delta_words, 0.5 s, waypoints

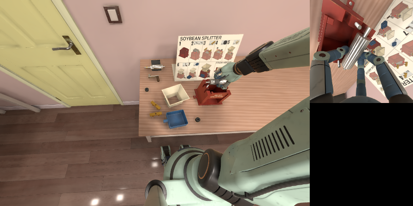R 365 465 401, 0 90 43, -5 -43 90, 18, tips 0 -42 146, 4 1 147, -5 1 147. Base. Camera 620, 0 89 46, 100 0 0

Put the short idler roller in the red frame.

R down 26 open 19t500528491i466481467m534482468
